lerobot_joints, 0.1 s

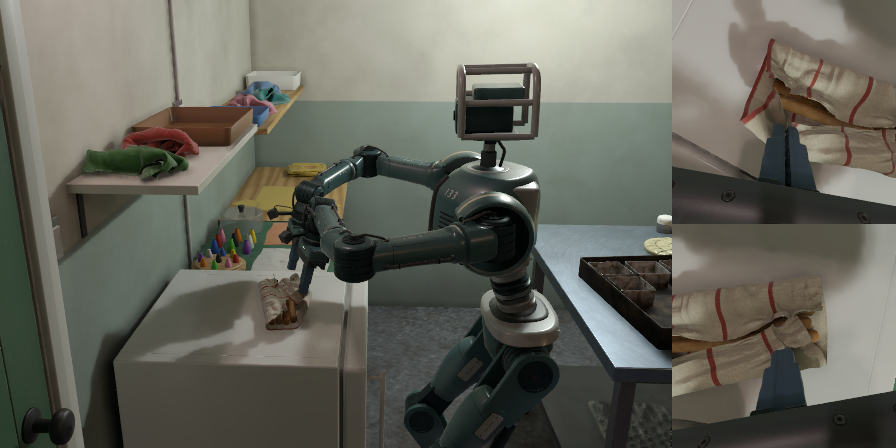R joints 95 32 -98 95 83 -74 45, 526 -103 87, 24 8 -97, 34 -94 0, 0. L joints 87 22 -87 99 73 -94 96, 478 55 90, 23 8 -97, 33 -94 0, 2. Torso joints 371. Base. Camera 320 1575 773, 5 -95 -32, -100 -5 0
{"right_j1.pos": 95.3, "right_j2.pos": 32.0, "right_j3.pos": -98.3, "right_j4.pos": 95.4, "right_j5.pos": 83.5, "right_j6.pos": -73.8, "right_j7.pos": 45.0, "right_grip.pos": 0, "left_j1.pos": 86.5, "left_j2.pos": 21.8, "left_j3.pos": -86.5, "left_j4.pos": 99.0, "left_j5.pos": 73.3, "left_j6.pos": -94.4, "left_j7.pos": 95.6, "left_grip.pos": 2, "t1.pos": 370.8, "forward.pos": 0.0, "left.pos": 0.0, "turn_left.pos": 0.0}

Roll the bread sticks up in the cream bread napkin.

{"right_j1.pos": 95.1, "right_j2.pos": 32.0, "right_j3.pos": -98.3, "right_j4.pos": 95.4, "right_j5.pos": 83.4, "right_j6.pos": -73.7, "right_j7.pos": 45.0, "right_grip.pos": 14, "left_j1.pos": 86.5, "left_j2.pos": 21.7, "left_j3.pos": -86.5, "left_j4.pos": 99.0, "left_j5.pos": 73.3, "left_j6.pos": -94.4, "left_j7.pos": 95.6, "left_grip.pos": 0, "t1.pos": 370.8, "forward.pos": 0.0, "left.pos": 0.0, "turn_left.pos": 0.0}
